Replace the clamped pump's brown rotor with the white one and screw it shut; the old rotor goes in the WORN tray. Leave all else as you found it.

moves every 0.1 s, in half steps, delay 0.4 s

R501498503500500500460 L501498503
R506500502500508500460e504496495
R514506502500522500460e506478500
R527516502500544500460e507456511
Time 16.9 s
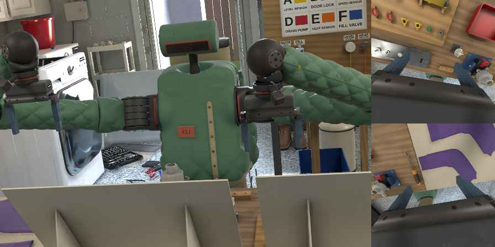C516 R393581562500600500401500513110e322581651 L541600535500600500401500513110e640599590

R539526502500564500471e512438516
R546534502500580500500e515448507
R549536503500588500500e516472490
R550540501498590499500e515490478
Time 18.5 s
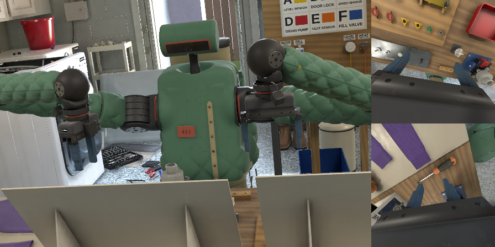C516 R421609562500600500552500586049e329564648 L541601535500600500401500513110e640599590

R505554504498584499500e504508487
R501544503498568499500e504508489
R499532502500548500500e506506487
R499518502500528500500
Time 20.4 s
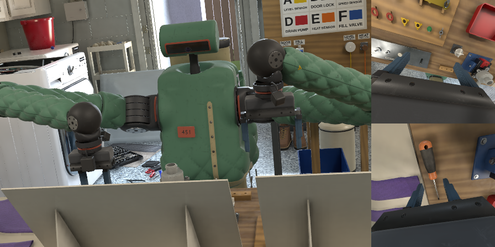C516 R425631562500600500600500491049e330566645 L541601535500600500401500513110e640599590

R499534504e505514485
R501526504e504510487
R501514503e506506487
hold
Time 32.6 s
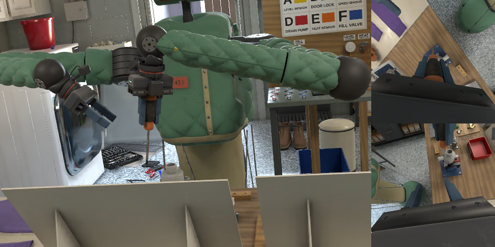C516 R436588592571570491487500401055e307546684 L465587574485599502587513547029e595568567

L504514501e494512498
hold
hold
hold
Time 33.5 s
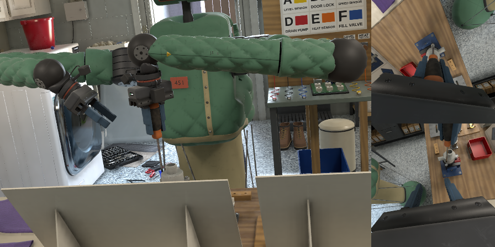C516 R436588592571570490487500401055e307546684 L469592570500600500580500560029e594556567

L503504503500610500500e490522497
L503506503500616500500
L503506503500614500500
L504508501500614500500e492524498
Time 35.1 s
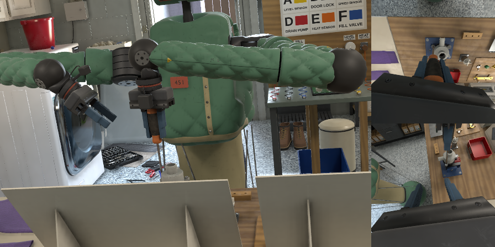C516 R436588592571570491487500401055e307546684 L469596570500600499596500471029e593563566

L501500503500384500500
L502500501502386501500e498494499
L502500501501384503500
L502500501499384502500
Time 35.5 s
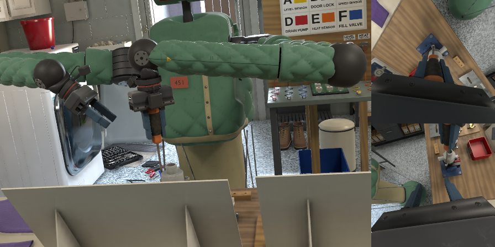C516 R436588592571570490487500401055e307546684 L469596570500600499587501550029e593559566

L501500503500384500500e498492499
L502500501500386500500
L502500501499384502500
L504500501499386502500e502492501
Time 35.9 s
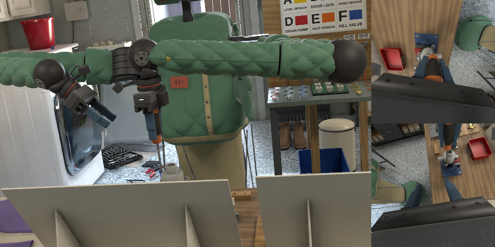C516 R436588592571570491487500401055e307546684 L469596570500600500524501597029e594557567

L504500501499382502500
L504500501499386502500e497486501
L503500503500384500500
L503500503500386500500
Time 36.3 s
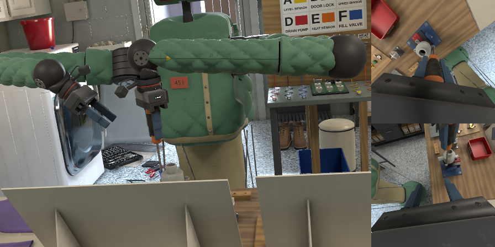C516 R436588592571570490487500401055e307546684 L469596570500600499446501584029e594554567

L503500503500386500500e494488500
L503500503500386500500
L503500503499384502500
L503500503499384502500e497486501
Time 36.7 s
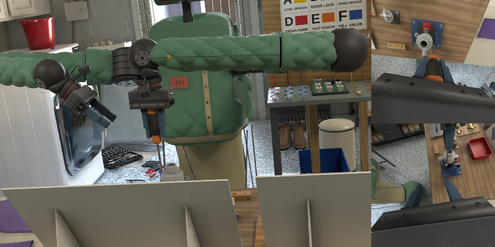C516 R436588592571570491487500401055e307546684 L469596570500600499402500519029e595550567

L503500503502386501500
L503500503500422500500
L501500503500466500500
hold
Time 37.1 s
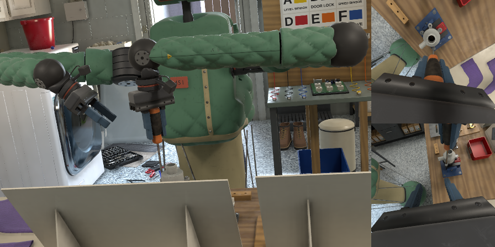C516 R436588592571570490487500401055e307546684 L469596570500600499418499442029e595547568

hold
L503496503
L501492503500510500500
L501490503500546500500e490506497
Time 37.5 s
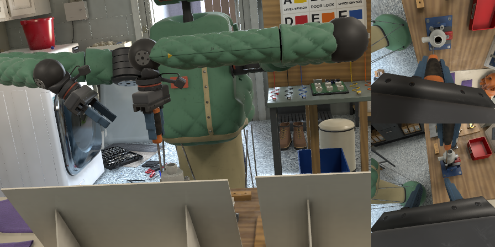C516 R436588592571570491487500401055e307546684 L469596570500600500453500412029e595544569

L501492503500586500500e493514496
L502496501500610500500e494524494
L502496501500616500500
L502496501500614500500
L501498503500612500500e489522494
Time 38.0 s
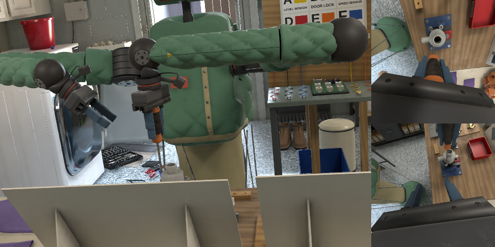C516 R436588591571570491487500401055e307546684 L469595570500600500442500418029e595544569

L501498503500616500500
L501496503498614499500
L501496503498612499500
L501498503500614500500e491524495
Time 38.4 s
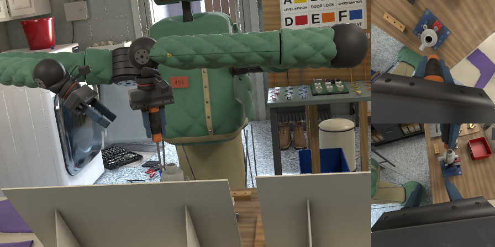C516 R436588592571570490487500401055e307546684 L469595569500600500401500483029e595548568

L501498503500614500500
L503498503500614500500
L503496503498616499500e489518496
L501496503498612499500
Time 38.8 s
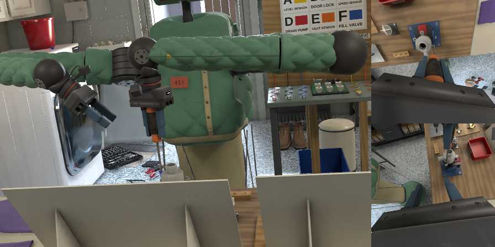C516 R436588592571570490487500401055e307546684 L469595570500600499420500560029e594552567

L501496503500612500500
L501498503501612498500e493518496
L503498503500614500500
L503496503498614499500
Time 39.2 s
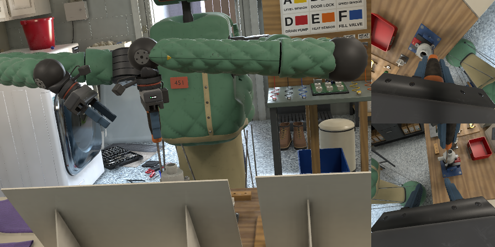C516 R436588592571570490487500401055e307546684 L469595570500600500489500599029e594556567

L503498503498614499500e492516498
L503496503500612500500
L503496503500612500500
L504496501500614500500e492516498
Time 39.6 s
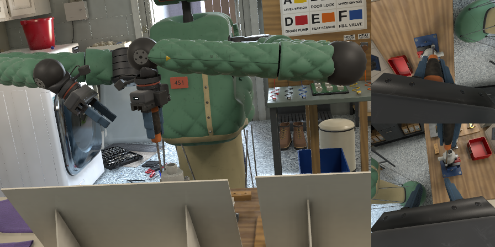C516 R436588592571570490487500401055e307546684 L469595570500600500564500577029e593558566

L504498501500616500500
L503496503500616500500
L503498503500614500500e492520498
L504498501500612500500
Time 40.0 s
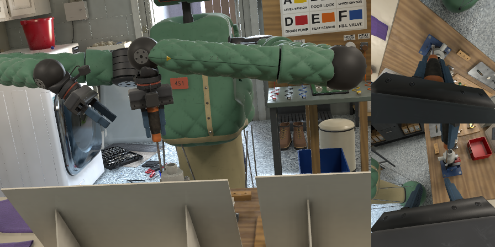C516 R436588592571570490487500401055e307547684 L469595570500600500600500507029e593561566

L502500501500558500500
L501504503500472500500e496502499
L501502503500408500500
L501502503499386502500
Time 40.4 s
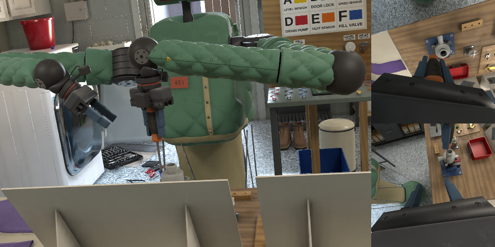C516 R436588592571570491487500401055e307546684 L469595570500600500574500433029e593564566

L501500503499386502500
L501500503500388500500e498490499
L501500503500386500500
L501500503500386500500
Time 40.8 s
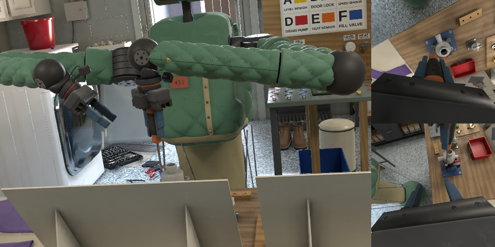C516 R436588592571570490487500401055e307546684 L469596570500600500582500443029e593564566

L502500501500386500500
L502500501499386502500e498494499
L502500501499384502500
L502500501499384502500
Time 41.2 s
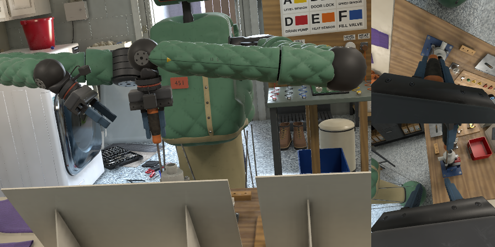C516 R436588592571570491487500401055e307547684 L469596570500600499600500510029e593561566

L502500501500384500500e498492499
L502500501500386500500
L502500501500384500500
L504500501499386502500e502492501
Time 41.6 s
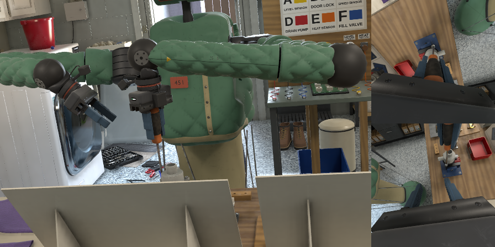C516 R436587592571570490487500401055e307546684 L469596570500600499562501578029e593559566

L504500501499386502500
L503500503499386502500
L503500503500388500500e494488500
L501500503500384500500
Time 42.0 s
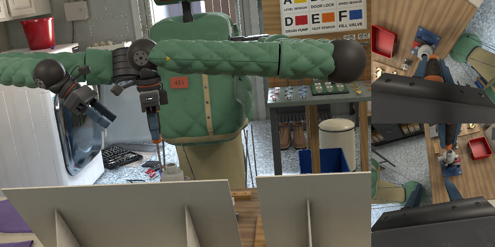C516 R436588592571570490487500401055e307546684 L469595570500600500485500599029e593557566

L503500503500386500500
L503500503500386500500e496486501
L503500503499386502500
L503500503499386502500
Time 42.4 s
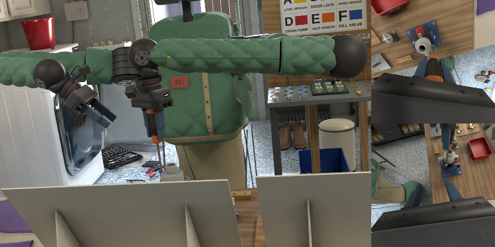C516 R436588592571570491487500401055e307546684 L469595570500600499418500558029e594553567

L503498503500388500500
L501494503502386501500e496482501
L501490503500412500500
L503490503500492500500
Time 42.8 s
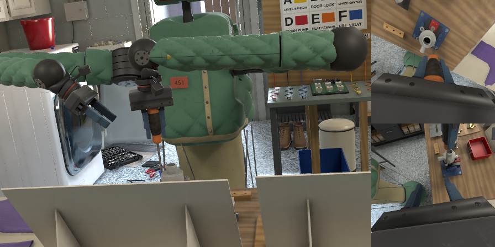C516 R436588592571570490487500401055e307546684 L469595570500600499402500480029e595549568

L503494503500570500500
L502496501500608500500
L502498501500614500500e489522494
L501498503500612500500
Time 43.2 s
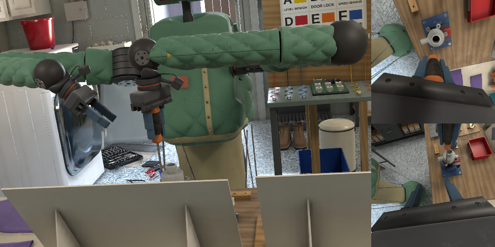C516 R436588591571570491487500401055e307546684 L469595570500600500441500419029e595545568

L501496503500616500500
L501496503500614500500e489524494
L501498503500612500500
L501496503500614500500
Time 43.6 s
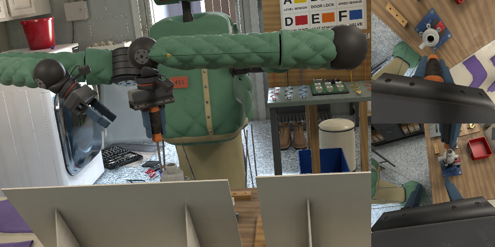C516 R436588592571570491487500401055e307546684 L469595569500600500405500468029e595549568

L501498503500612500500e493520496
L502498501500612500500
L501496503498614499500
L501496503498614499500
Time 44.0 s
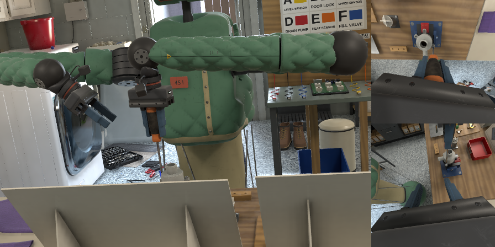C516 R436588592571570490487500401055e307546684 L469595570500600500412500547029e594552567

L501496503500616500500e495518496
L503498503500614500500
L503496503500614500500
L503498503500614500500
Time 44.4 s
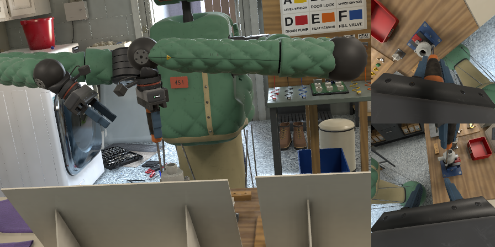C516 R436588592571570491487500401055e307546684 L469595570500600500472500596029e594556567

L501498503500612500500e492514498
L503498503498614499500
L503496503498612499500
L503496503500614500500
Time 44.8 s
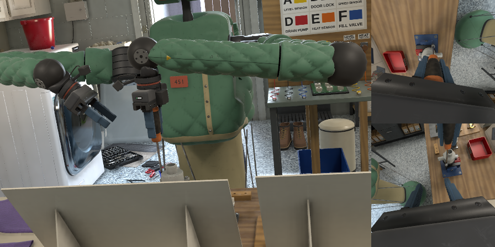C516 R436588592571570491487500401055e307546684 L469595570500600500551500586029e593559566

L503496503500616500500e494516498
L504496501500616500500
L504498501500612500500
L503496503500616500500e494514498
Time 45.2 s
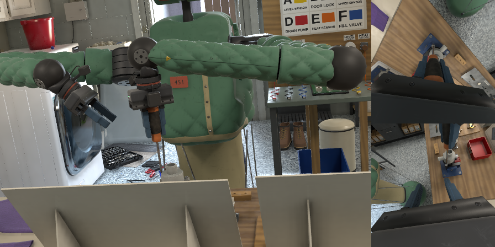C516 R436588592571570490487500401055e307546684 L469595570500600499597500524029e593561566

L503498503500612500500
L504500501500578500500e498500499
L502506501500536500500e498494499
hold
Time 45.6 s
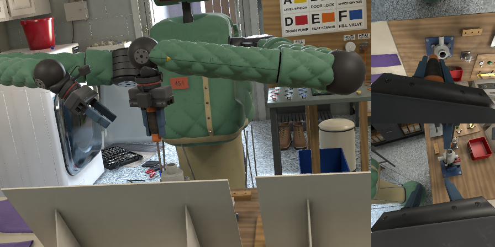C516 R436588592571570490487500401055e307547684 L469594570500600500584500446029e592564566

hold
hold
hold
L501502503499456502500
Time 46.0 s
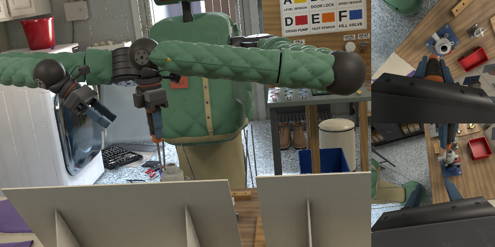C516 R436588592571570491487500401055e307546684 L469595570500600500543500410029e593563566

L501502503499410502500e500496500
L501502503499388502500
L501500503500386500500
L501498503500384500500e498490499
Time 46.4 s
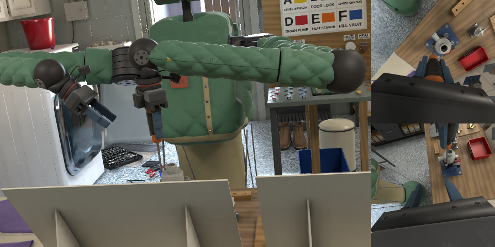C516 R436588592571570491487500401055e307546684 L469595570500600500543500410029e593563566

L501498503500384500500
L501498503499384502500
L501498503500384500500
L502498501500386500500e498490499
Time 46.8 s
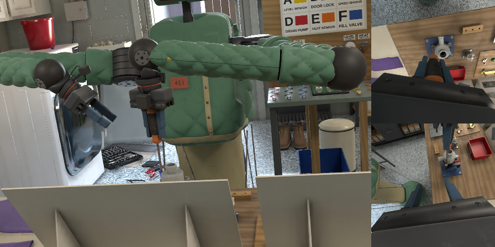C516 R436588592571570490487500401055e307546684 L469595570500600500591500458029e593561566

L502498501500384500500
L502498501499386502500
L502498501499388502500e500492500
L502498501499384502500
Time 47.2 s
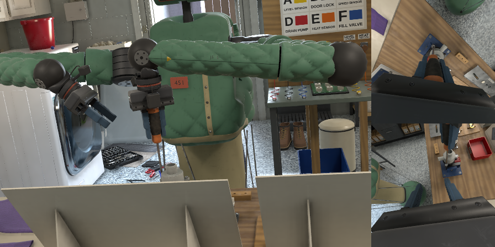C516 R436588592571570490487500401055e307546684 L469595570500600499593500537029e593558566

L502498501500384500500e494484500
L502498501500384500500
L504498501500386500500
L504498501499386502500e497488501
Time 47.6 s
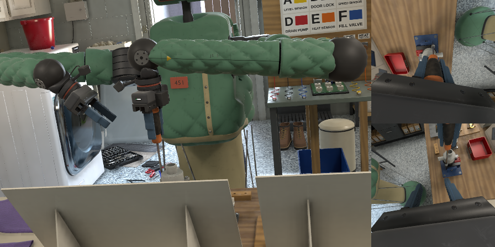C516 R436588592571570490487500401055e307546684 L469595570500600500538500593029e594555567

L503498503499388502500
L503498503500386500500
L503498503500388500500e494488500
L502498501500386500500
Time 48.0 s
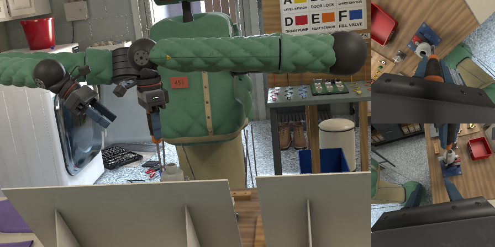C516 R436588592571570491487500401055e307546684 L469595569500600500458500591029e594552567

L503500503500386500500e497484501
L503498503500384500500
L503498503499386502500
L503496503500384500500e493480502
